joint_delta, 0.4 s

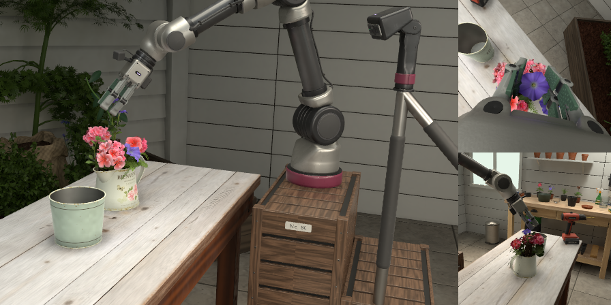R joints -40 14 106 -4 22 6, 802 269 288, 49 37 -79, 60 -80 0, 40. Camera 44 1690 563, 27 -93 -24, -96 -28 4

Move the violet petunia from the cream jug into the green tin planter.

R499505507491489514494
